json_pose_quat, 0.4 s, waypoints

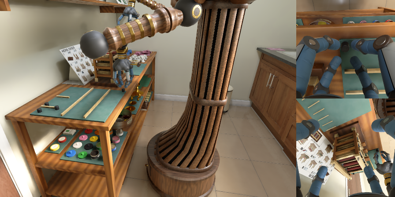R 517 -457 1179, 12 23 -97, -28 94 19, 140, tips 0 -80 179, 79 0 179, 0 79 179, -79 0 179. L 454 51 865, 0 0 -100, -64 77 0, 37, tips 0 29 178, 29 0 179, 0 -27 179, -28 0 179. Base. Camera 165 1143 1302, 10 -89 -44, -99 -11 0
{"right": {"position": [0.517, -0.457, 1.179], "rotation": [0.074, -0.136, 0.982, 0.107], "gripper": 0.140, "thumb": [0.000, -0.080, 0.179], "index": [0.079, 0.000, 0.179], "middle": [0.000, 0.079, 0.179], "ring": [-0.079, 0.000, 0.179]}, "left": {"position": [0.454, 0.051, 0.865], "rotation": [0.001, -0.341, 0.940, 0.002], "gripper": 0.037, "thumb": [0.000, 0.029, 0.178], "index": [0.029, 0.000, 0.179], "middle": [0.000, -0.027, 0.179], "ring": [-0.028, 0.000, 0.179]}, "base": [0.000, 0.000, 0.000]}

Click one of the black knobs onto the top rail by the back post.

{"right": {"middle": [0.000, 0.080, 0.179]}, "left": {"position": [0.460, 0.050, 0.832], "rotation": [-0.002, -0.344, 0.939, 0.001], "gripper": 0.015, "thumb": [0.000, 0.016, 0.173], "index": [0.011, 0.000, 0.171], "middle": [0.000, -0.008, 0.170], "ring": [-0.009, 0.000, 0.170]}, "base": [0.001, 0.000, 0.000]}
